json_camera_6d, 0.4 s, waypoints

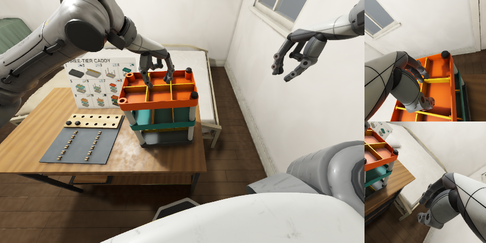R 291 -139 372, -1 61 79, -28 -76 59, 19, tips 16 33 134, 26 68 135, 6 68 136, -10 43 71. L -78 -132 432, -2 63 77, -81 44 -38, 44, tips 14 -21 134, 25 -81 136, 7 -81 136, -11 -43 71. Base. Head -17 52. Camera 627, 0 -62 -79
{"right": {"position": [0.291, -0.139, 0.372], "rotation": [-0.959, 0.219, -0.182, -0.285, -0.758, 0.587], "gripper": 0.019, "thumb": [0.016, 0.033, 0.134], "index": [0.026, 0.068, 0.135], "middle": [0.006, 0.068, 0.136], "ring": [-0.010, 0.043, 0.071]}, "left": {"position": [-0.078, -0.132, 0.432], "rotation": [0.582, 0.636, -0.506, -0.813, 0.440, -0.382], "gripper": 0.044, "thumb": [0.014, -0.021, 0.134], "index": [0.025, -0.081, 0.136], "middle": [0.007, -0.081, 0.136], "ring": [-0.011, -0.043, 0.071]}, "base": [0.000, 0.000, 0.000], "head": [-0.301, 0.901]}

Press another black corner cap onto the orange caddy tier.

{"right": {"position": [0.292, -0.139, 0.372], "rotation": [-0.959, 0.220, -0.180, -0.284, -0.758, 0.586], "gripper": 0.019, "thumb": [0.016, 0.033, 0.134], "index": [0.026, 0.068, 0.135], "middle": [0.007, 0.068, 0.136], "ring": [-0.010, 0.043, 0.071]}, "left": {"position": [-0.230, -0.142, 0.459], "rotation": [0.825, 0.444, -0.350, -0.565, 0.634, -0.528], "gripper": 0.044, "thumb": [0.013, -0.020, 0.133], "index": [0.025, -0.081, 0.136], "middle": [0.007, -0.081, 0.136], "ring": [-0.011, -0.043, 0.072]}, "base": [0.000, 0.000, 0.000], "head": [-0.301, 0.901]}
